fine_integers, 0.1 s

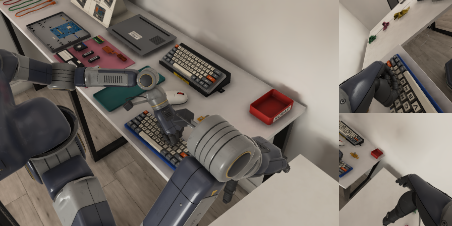R 332 -489 367, 0 0 -100, 100 0 0, 96, tips 15 -12 123, 21 106 124, 4 106 125, -13 107 122, -28 104 102. L 461 -94 24, 0 -1 -100, 9 100 -1, 0, tips 17 -39 105, 20 -50 106, 7 -44 68, -10 -41 61, -22 -40 55. Base. Camera -2 -676 920, 44 55 -71, 74 -67 -5
33232,-48891,36665,-22200,-22203,-12,9600,1494,-1202,12307,2112,10563,12425,394,10632,12533,-1255,10667,12163,-2815,10435,10223,46145,-9384,2379,1409,31338,-177,0,1748,-3904,10510,1958,-5002,10600,653,-4402,6829,-951,-4111,6113,-2158,-4036,5513,0,0,0

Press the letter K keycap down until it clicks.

33344,-48927,36621,-22185,-22190,5,9600,1492,-1200,12307,2112,10562,12425,393,10631,12533,-1256,10666,12164,-2815,10434,10224,46043,-9291,1148,1438,31375,-39,0,1767,-4098,10549,1955,-4892,10654,648,-4398,6812,-958,-4077,6123,-2138,-4036,5504,2,-3,-1
